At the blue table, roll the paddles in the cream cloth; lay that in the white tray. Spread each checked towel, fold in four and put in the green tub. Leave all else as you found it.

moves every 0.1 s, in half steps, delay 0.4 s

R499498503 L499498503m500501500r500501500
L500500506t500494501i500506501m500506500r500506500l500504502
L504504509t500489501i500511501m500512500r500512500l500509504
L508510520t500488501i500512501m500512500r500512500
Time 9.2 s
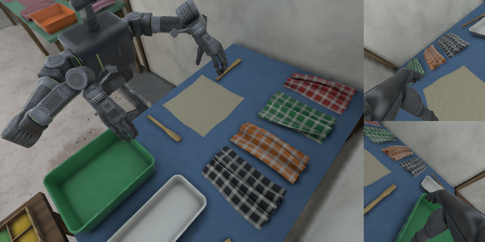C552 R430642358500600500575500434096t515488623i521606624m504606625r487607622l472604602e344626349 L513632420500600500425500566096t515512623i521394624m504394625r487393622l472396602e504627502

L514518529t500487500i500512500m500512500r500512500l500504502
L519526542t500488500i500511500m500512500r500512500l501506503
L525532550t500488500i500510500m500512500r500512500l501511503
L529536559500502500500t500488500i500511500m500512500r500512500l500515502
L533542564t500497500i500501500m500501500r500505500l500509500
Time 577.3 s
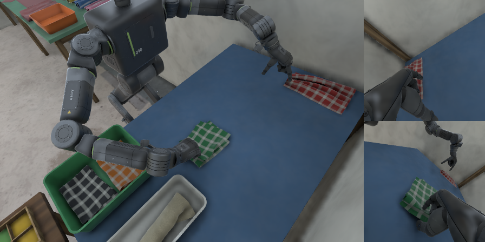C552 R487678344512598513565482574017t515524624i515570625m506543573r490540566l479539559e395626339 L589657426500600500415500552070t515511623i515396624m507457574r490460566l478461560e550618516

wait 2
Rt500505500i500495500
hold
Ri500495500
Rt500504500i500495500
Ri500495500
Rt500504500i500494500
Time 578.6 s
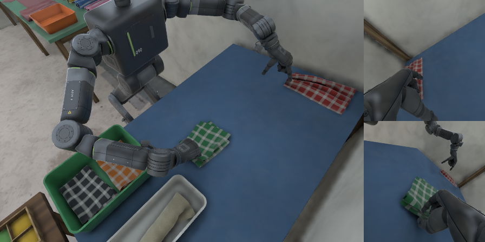C552 R487678344512598513565482574004t515532624i516559626m506543574r490540566l479539560e395626339 L589657426500600500415500552070t515511623i515396624m507457574r490460566l478461560e550618516

Rt500504500i501493498
Rt500505500i501494498
Rt499506500
Ri500499500
Rt500507497i500494498m500500499r500500499l500500499
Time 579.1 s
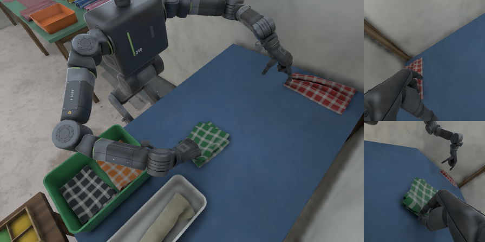C552 R487678344512598513565482574000t515536625i517552626m506543574r490540566l479539560e395626339 L589657426500600500415500552070t515511623i515396624m507457574r490460566l478461560e550618516

Rt501511496i501489496m500500497r500500497l501500497
hold
Rm500500497r500500497l501500497
Rm500500497r500500497
Rm500500497r500500497l500500498
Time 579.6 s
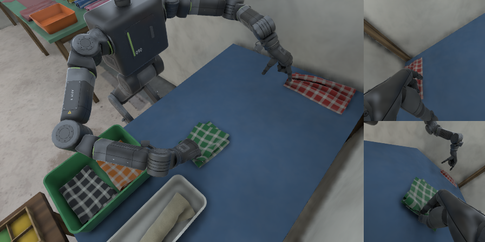C552 R487678344512598513565482574000t515537625i516552626m506543573r490540565l479539559e395626339 L589657426500600500415500552070t515511623i515396624m507457574r490460566l478461560e550618516

Rm500500497r500500497l500500498
Rm500500497l500501498
Rm500500497r500501498l500501498
Rm500501498
Rm500501498l500501499
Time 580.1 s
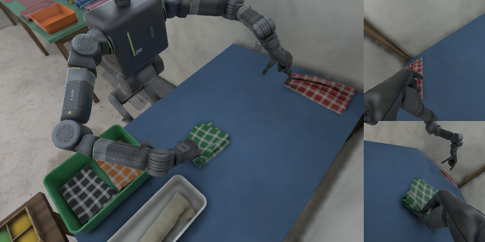C552 R487678344512598513565482574000t515537625i517552626m506544568r490540560l479539554e395626339 L589657426500600500415500552070t515511623i515396624m507457574r490460566l478461560e550618516

Rr499501499
hold
hold
Rr500501499
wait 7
R499494503498500501500
R500488504
R503478507497500503500
R506468508497500503500
R508460510495500504500
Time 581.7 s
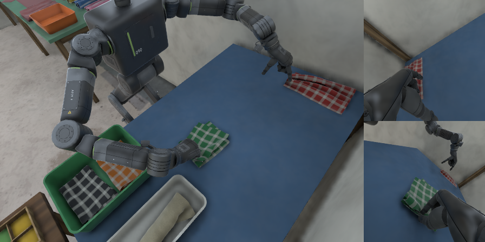C552 R487678344512598513565483574000t515537625i517552626m506545564r490543557l478541552e395626339 L589657426500600500415500552070t515511623i515396624m507457574r490460566l478461560e550618516

R507456512495500504500e510474492
R506452510495500504500
R504450509495500504500
R504446505495500504500
R504438505495500504500
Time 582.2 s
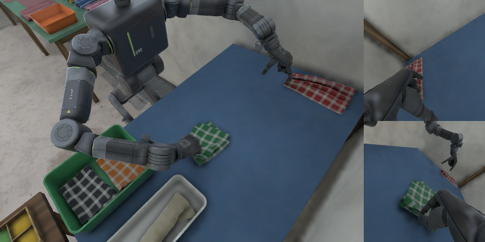C552 R489672346509599510566486574000t515537625i517552626m506545564r490543557l478541552e396622338 L589657426500600500415500552070t515511623i515396624m507457574r490460566l478461560e550618516

R505428502495500504500
R503418503495498504500
R503412503495498504500
R503408503495500504500e518456492
R504406500495500504500e521454493
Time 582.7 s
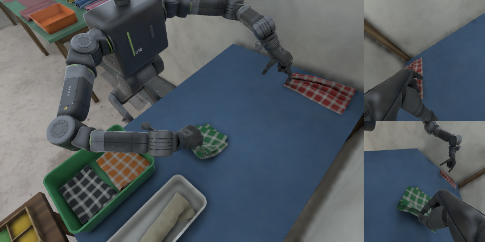C552 R490659347506600506566492574000t515537625i517552626m506545564r490543557l478541552e398616336 L589657426500600500415500552070t515511623i515396624m507457574r490460566l478461560e550618516

R504410500495500504500e522456495
R504420500497500503500e523464497
R504432500497500503500
R502450499
R500464500
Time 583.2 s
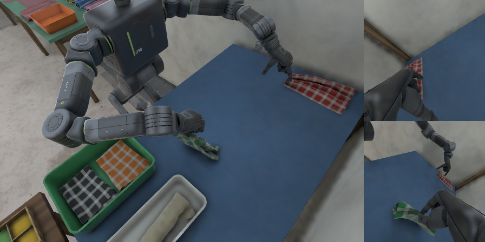C552 R491638347502600502566497575000t515537625i517552626m506545564r490543557l478541552e403606334 L589656426500600500415500552070t515511623i515396624m507457574r490460566l478461560e550617516

R498482501498500501500
hold
hold
hold
hold
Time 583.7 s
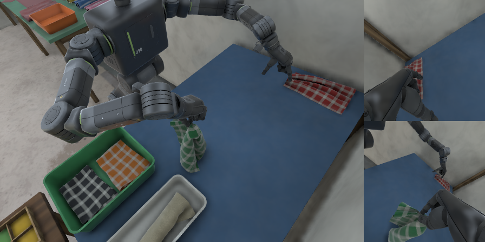C552 R492625347500600500566500575000t515537625i517552626m506545564r490543557l478541552e406601334 L589657426500600500415500552070t515511623i515396624m507457574r490460566l478461560e550617516

hold
hold
hold
hold
hold
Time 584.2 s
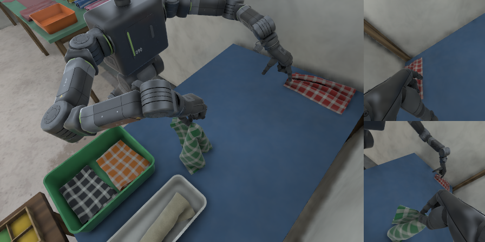C552 R492625347500600500566500575000t515537625i517552626m506545564r490543557l478541552e406601334 L589657426500600500415500552070t515511623i515396624m507457574r490460566l478461560e550617516

hold
hold
hold
hold
hold
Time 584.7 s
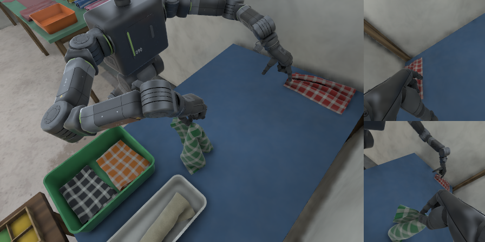C552 R492625347500600500566500575000t515537625i517552626m506545564r490543557l478541552e406601334 L589657426500600500415500552070t515511623i515396624m507457574r490460566l478461560e550617516

hold
hold
hold
hold
hold
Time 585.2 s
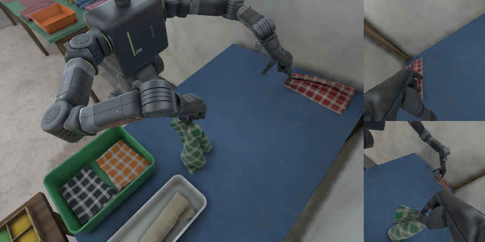C552 R492625347500600500566500575000t515537625i517552626m506545564r490543557l478541552e406601334 L589657426500600500415500552070t515511623i515396624m507457574r490460566l478461560e550617516

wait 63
L496496500500502500500t500494501i500509501
L490496498500506500500t500488501i500514501
L484496493500512500500t500487501i500515501
L476496490500516500500t500489500i500513500
L470496484500520500500t500490499i500513500
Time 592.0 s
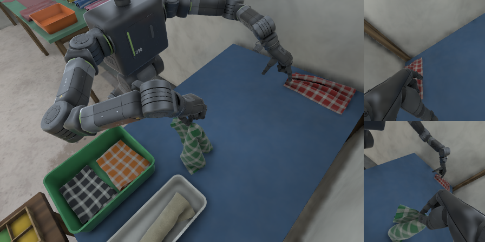C552 R492625347500600500566500575000t515537625i517552626m506545564r490543557l478541552e406601334 L589657426500600500415500552069t515510624i515396624m507457574r490460566l478461560e550617516

L465496482500526500500t500490500i500506500
L460496477500530500500t500489500i500505500
L456496477500532500500t501498500i501504500
L453496474500534500500t501496499i501508499m500500497r500500497l501500498
L450496473500538500500t500499500i500501500m500500501r501500500l501500500
